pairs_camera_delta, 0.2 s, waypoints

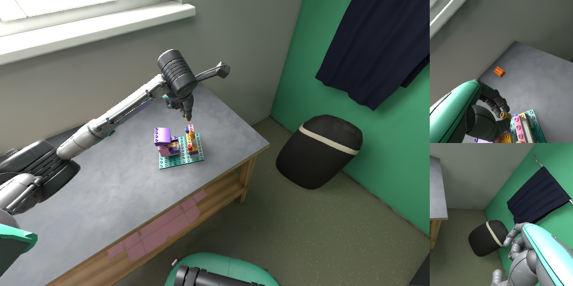R 357 -24 191, 5 61 79, 21 -78 59, 28, tips 16 17 107, 16 76 108, 7 43 74, -10 40 66, -22 40 59. L -88 -90 527, 4 61 79, 38 72 -58, 7, tips 15 -35 124, 24 -58 125, 6 -57 125, -10 -43 56, -22 -41 51. Base. Head 12 40. Camera 507, -5 -61 -79

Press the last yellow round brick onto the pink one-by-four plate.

R: position x=-1 y=+0 z=+0 grip=+1 thumb thumb_x=-1 thumb_y=+0 thumb_z=+0 index index_x=+0 index_y=+0 index_z=+0 middle middle_x=+0 middle_y=+0 middle_z=-1 ring ring_x=+0 ring_y=+0 ring_z=+0 little little_x=+0 little_y=+0 little_z=+0 | L: position x=+3 y=+11 z=+13 rotation rx=+0.0 ry=+0.5 rz=+0.0 grip=-7 thumb thumb_x=+1 thumb_y=-11 thumb_z=-3 index index_x=-2 index_y=+7 index_z=-3 middle middle_x=+1 middle_y=+6 middle_z=-3 ring ring_x=+0 ring_y=+0 ring_z=+0 little little_x=+1 little_y=+1 little_z=+1 | base forward=+0 left=+0 turn_left=+0.0
